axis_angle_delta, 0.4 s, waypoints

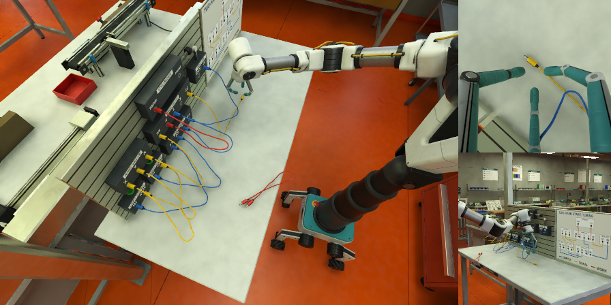R 669 -275 89, 1 -30 -95, -8 95 -30, 35, tips 0 -24 199, 21 12 199, -21 12 199. Base. Camera 492 507 899, 14 -47 -87, -95 -31 2

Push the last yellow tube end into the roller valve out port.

position: 0.6 -0.2 -0.6; rotation: -0.37 -0.09 -0.93 5.9; gripper: 3.4; thumb: 0.0 0.1 -0.1; middle: 0.1 0.0 0.0
base: 0.0 0.0 0.0
